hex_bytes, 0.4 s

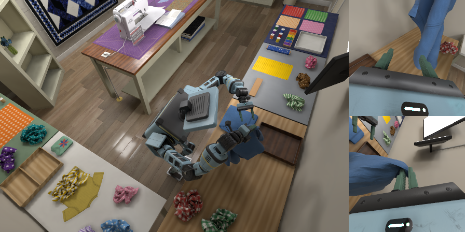R 358 950 551, 79 29 54, 26 -96 13, 9. L 438 1224 786, 9 33 -94, -99 16 -4, 69. Base. Camera 1576, -6 82 56, 100 8 0

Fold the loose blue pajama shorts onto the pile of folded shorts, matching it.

8327EF7E27D89207BFF217AF7F485273A84E69F5E4800800800
